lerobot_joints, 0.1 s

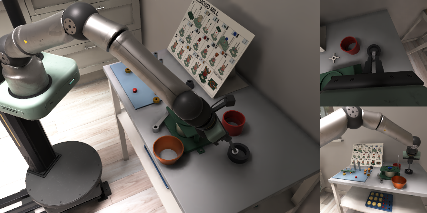R joints 3 56 -12 63 54 45 102, 812 -16 133, 49 38 -79, 60 -80 -1, 9. Torso joints 492. Camera 821 -591 806, -26 66 -71, 93 36 -1
{"j1.pos": 2.7, "j2.pos": 56.1, "j3.pos": -11.5, "j4.pos": 62.7, "j5.pos": 54.1, "j6.pos": 45.1, "j7.pos": 102.1, "grip.pos": 9, "t1.pos": 491.6}

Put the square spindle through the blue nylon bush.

{"j1.pos": 2.5, "j2.pos": 56.5, "j3.pos": -11.9, "j4.pos": 61.9, "j5.pos": 53.7, "j6.pos": 45.7, "j7.pos": 102.8, "grip.pos": 0, "t1.pos": 491.6}
